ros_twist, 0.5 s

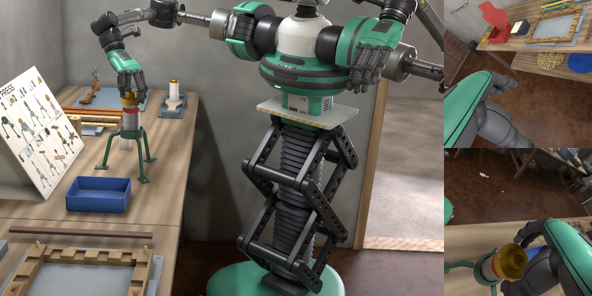R 493 -283 1031, 0 0 -100, 6 100 0, 63, tips 15 8 124, 24 85 125, 6 85 126, -10 40 66, -22 39 59. L 417 397 1198, 0 0 -100, -100 0 0, 96, tips 15 12 123, 21 -106 124, 4 -106 125, -13 -107 122, -28 -104 102. Base. Camera 1531 911 1472, -73 -59 -35, -65 76 5

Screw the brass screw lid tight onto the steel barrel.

right_twist: {linear: {x: -0.002, y: 0.001, z: -0.001}, angular: {x: 0.00, y: -0.01, z: 2.05}}
right_gripper: {position: 0.062}
right_thumb: {thumb_x: 0.000, thumb_y: 0.000, thumb_z: 0.000}
right_index: {index_x: 0.000, index_y: 0.000, index_z: 0.000}
right_middle: {middle_x: 0.000, middle_y: 0.000, middle_z: 0.000}
right_ring: {ring_x: 0.000, ring_y: 0.000, ring_z: 0.000}
right_little: {little_x: 0.000, little_y: 0.000, little_z: 0.000}
left_twist: {linear: {x: 0.000, y: 0.000, z: 0.000}, angular: {x: 0.00, y: 0.00, z: 0.00}}
left_gripper: {position: 0.096}
left_thumb: {thumb_x: 0.000, thumb_y: 0.000, thumb_z: 0.000}
left_index: {index_x: 0.000, index_y: 0.000, index_z: 0.000}
left_middle: {middle_x: 0.000, middle_y: 0.000, middle_z: 0.000}
left_ring: {ring_x: 0.000, ring_y: 0.000, ring_z: 0.000}
left_little: {little_x: 0.000, little_y: 0.000, little_z: 0.000}
cmd_vel: {linear: {x: 0.000, y: 0.000}, angular: {z: 0.000}}
